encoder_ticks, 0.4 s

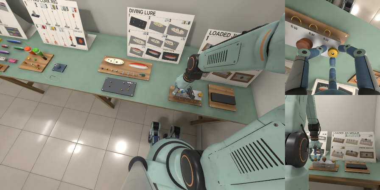R joints -9 7 130 -3 33 -71, 326 50 70, 0 0 -100, 13 99 -1, 35, tips 0 -26 147, 22 13 146, -22 13 147. Torso joints 160. Base. Camera 36 222 624, 35 8 -93, 21 -98 0
1951,2123,3524,2008,2423,1240,35,0,-26,147,22,13,146,-22,13,147,160,0,0,2048

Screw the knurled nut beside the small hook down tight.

1951,2123,3522,2008,2426,663,36,0,-26,147,23,13,147,-21,12,146,160,0,0,2048
